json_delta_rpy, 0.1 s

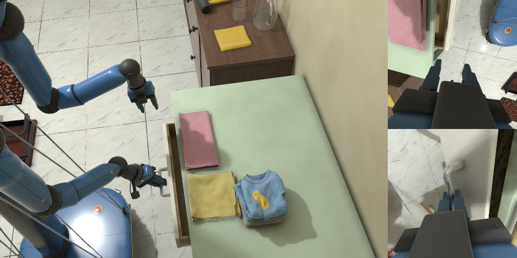R 448 -3 719, 65 -1 -76, 76 0 65, 12. L 441 238 915, 17 0 -99, -99 1 -17, 47. Base. Camera 535 -806 2172, 4 58 -81, 99 -14 -5

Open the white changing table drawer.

{"right": {"position": {"x": -10.2, "y": 0.1, "z": 0.0}, "rotation": {"roll": 0.0, "pitch": 1.2, "yaw": -0.4}, "grip": 0.02}}
